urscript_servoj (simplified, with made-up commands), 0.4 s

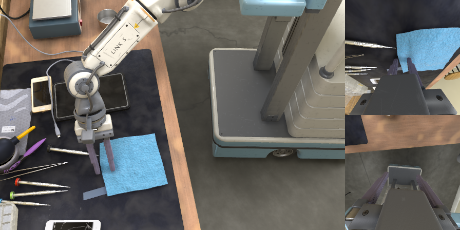R joints -44 15 119 0 46 44, 537 60 945, 0 0 -100, 0 -100 0, 80. L joints 39 76 44 -29 53 -100, 715 662 767, -12 41 -90, -97 -23 2, 25. Torso joints 658. Camera 562 1022 1569, -2 -54 -84, -100 -1 2
right: servoj([-0.7615, 0.2702, 2.0736, -0.0005, 0.7976, 0.7619])
right: rq_move(0)
left: servoj([0.6835, 1.3321, 0.7628, -0.5113, 0.9299, -1.7374])
left: rq_move(175)
set_torso([0.658])

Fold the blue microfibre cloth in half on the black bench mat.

right: servoj([-0.7615, 0.2697, 2.0719, -0.0005, 0.8001, 0.7618])
left: servoj([0.6892, 1.3052, 0.8317, -0.5218, 0.8847, -1.7178])
left: rq_move(191)
